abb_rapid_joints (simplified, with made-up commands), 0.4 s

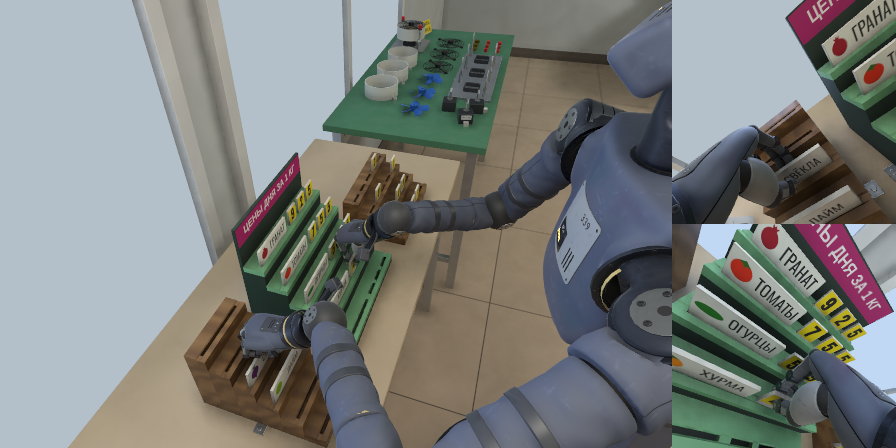R joints 17 24 -33 110 -6 -91 49, 519 -215 917, 2 -14 -99, 94 -32 7, 0, tips 14 35 125, 24 49 125, 5 53 124, -10 43 56, -22 42 51. L joints 63 35 -86 95 18 -56 73, 629 102 953, 24 -4 -97, -96 13 -24, 19, tips 15 -30 125, 23 -63 126, 7 -63 125, -10 -40 66, -22 -39 59. Torso joints 803. Base. Camera 333 587 1729, 20 -74 -64, -97 -23 -4
T_ROB_R: MoveAbsJ [17.2,24.3,-32.6,110.3,-6.2,-90.8,49.4], v10, fine, tool0;
T_ROB_R: g_MoveTo 0.4;
T_ROB_R: Set_thumb [13.8,35.5,124.7];
T_ROB_R: Set_index [24.1,48.9,125.2];
T_ROB_R: Set_middle [5.2,52.8,124.1];
T_ROB_R: Set_ring [-9.7,42.6,55.9];
T_ROB_R: Set_little [-22.0,41.9,50.9];
T_ROB_L: MoveAbsJ [62.9,34.5,-85.9,94.8,18.1,-56.1,73.1], v10, fine, tool0;
T_ROB_L: g_MoveTo 18.7;
T_ROB_L: Set_thumb [15.0,-29.6,124.6];
T_ROB_L: Set_index [23.4,-63.4,125.6];
T_ROB_L: Set_middle [6.7,-63.3,125.0];
T_ROB_L: Set_ring [-10.2,-40.2,66.3];
T_ROB_L: Set_little [-21.7,-38.8,59.5];
Set_torso [802.7];
Set_base [0.0,0.0,0.0];

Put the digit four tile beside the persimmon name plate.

T_ROB_R: MoveAbsJ [17.0,24.4,-33.3,109.1,-6.6,-89.8,50.0], v20, fine, tool0;
T_ROB_R: g_MoveTo 0.0;
T_ROB_R: Set_thumb [19.5,58.6,115.7];
T_ROB_R: Set_index [21.9,43.2,122.2];
T_ROB_R: Set_middle [5.4,44.6,120.3];
T_ROB_R: Set_ring [-9.9,42.1,56.4];
T_ROB_R: Set_little [-21.7,41.9,50.9];
T_ROB_L: MoveAbsJ [62.9,34.3,-85.9,94.4,18.2,-56.0,72.9], v10, fine, tool0;
T_ROB_L: g_MoveTo 19.1;
T_ROB_L: Set_thumb [15.0,-29.8,123.7];
T_ROB_L: Set_index [23.4,-63.3,125.6];
T_ROB_L: Set_middle [6.6,-63.4,125.0];
T_ROB_L: Set_ring [-10.3,-40.1,66.2];
T_ROB_L: Set_little [-21.4,-38.8,59.5];
Set_base [-0.1,0.0,0.0];
